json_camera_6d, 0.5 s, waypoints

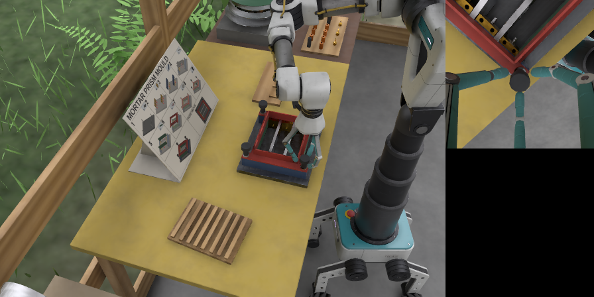R 257 33 1384, 5 67 74, 100 3 -9, 40, tips 0 -26 199, 23 13 199, -23 13 199. Base. Camera 1166, -4 -67 -74
{"arm": {"position": [0.257, 0.033, 1.384], "rotation": [0.084, -0.741, 0.666, 0.995, 0.032, -0.090], "gripper": 0.040, "thumb": [0.000, -0.026, 0.199], "index": [0.023, 0.013, 0.199], "middle": [-0.023, 0.013, 0.199]}, "base": [0.000, 0.000, 0.000]}

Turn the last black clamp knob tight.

{"arm": {"position": [0.256, 0.033, 1.385], "rotation": [-0.953, -0.190, 0.237, 0.299, -0.720, 0.627], "gripper": 0.040, "thumb": [0.000, -0.026, 0.199], "index": [0.023, 0.013, 0.199], "middle": [-0.023, 0.014, 0.199]}, "base": [0.000, 0.000, 0.000]}
